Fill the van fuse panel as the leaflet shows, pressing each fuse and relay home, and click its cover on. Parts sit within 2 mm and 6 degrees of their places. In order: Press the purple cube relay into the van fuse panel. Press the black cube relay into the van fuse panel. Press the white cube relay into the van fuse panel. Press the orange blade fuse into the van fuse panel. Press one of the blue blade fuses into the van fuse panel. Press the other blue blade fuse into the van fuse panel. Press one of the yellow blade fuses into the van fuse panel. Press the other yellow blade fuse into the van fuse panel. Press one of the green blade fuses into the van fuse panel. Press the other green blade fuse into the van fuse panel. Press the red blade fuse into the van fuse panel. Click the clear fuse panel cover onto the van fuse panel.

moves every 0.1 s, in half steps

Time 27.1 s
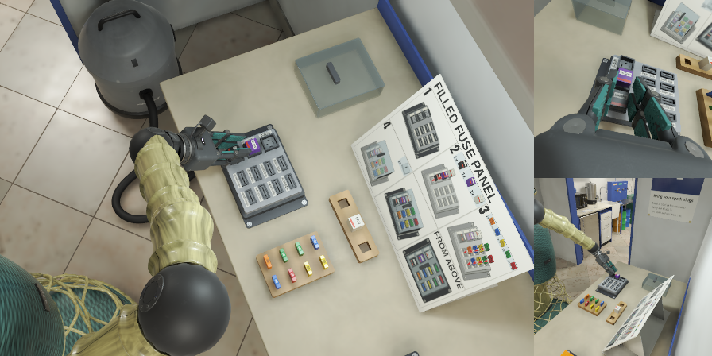C570 R489803377571565529539500408027e478688273

R501498498
hold
hold
R500498500498500499514
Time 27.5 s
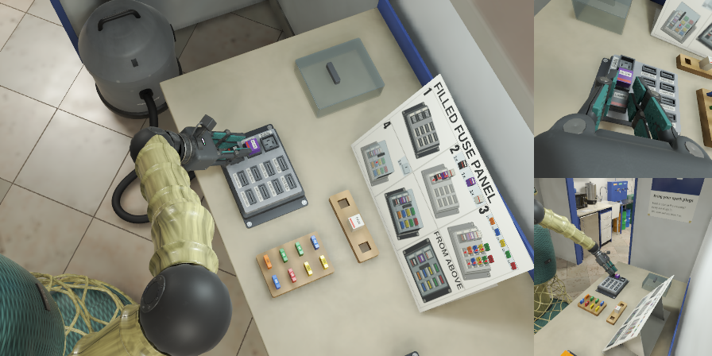C570 R490803377570565529539500408028e478688273

hold
R500498500
hold
hold
hold
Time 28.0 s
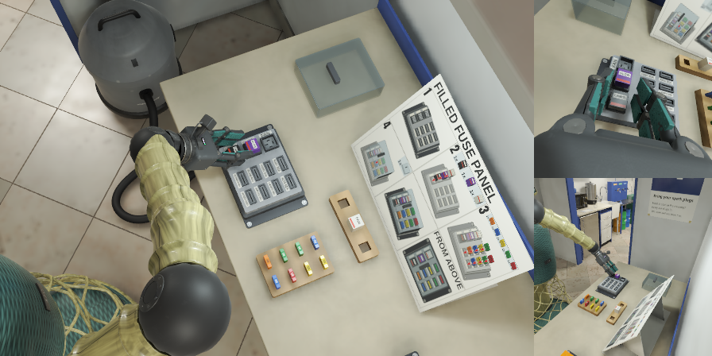C570 R490802377571565529539499408041e478688273

R500476500
R503456497
R519454487
R542466476
